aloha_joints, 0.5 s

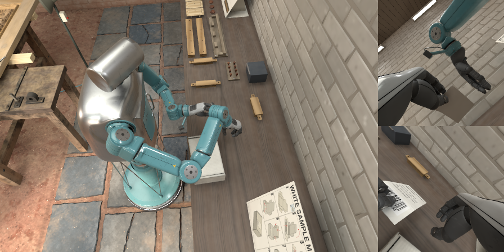R joints 68 25 -59 97 43 -95 53, 532 -105 983, -19 -1 -98, 98 5 -19, 26, tips 15 27 124, 21 67 126, 4 67 126. L joints 28 16 -69 116 -66 -68 75, 475 -5 1027, 89 -10 -45, -45 5 -89, 0, tips 15 -41 124, 21 -53 125, 4 -51 125. Torso joints 335. Base. Camera 340 -745 2058, -1 55 -83, 100 -8 -6
[0.492, 0.276, -1.204, 2.023, -1.159, -1.184, 1.316, 0.00, 0.015, -0.041, 0.124, 0.021, -0.053, 0.125, 0.004, -0.051, 0.125, 1.181, 0.432, -1.029, 1.694, 0.758, -1.653, 0.931, 0.27, 0.015, 0.027, 0.124, 0.021, 0.067, 0.126, 0.004, 0.067, 0.126, 0.335, 0.000, 0.000, 0.000]

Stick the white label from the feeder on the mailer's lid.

[0.491, 0.277, -1.204, 2.024, -1.159, -1.185, 1.316, 0.00, 0.016, -0.049, 0.121, 0.020, -0.048, 0.123, 0.004, -0.048, 0.123, 1.181, 0.431, -1.029, 1.693, 0.758, -1.653, 0.931, 0.27, 0.015, 0.026, 0.124, 0.021, 0.068, 0.126, 0.004, 0.067, 0.126, 0.335, -0.058, -0.132, 0.053]
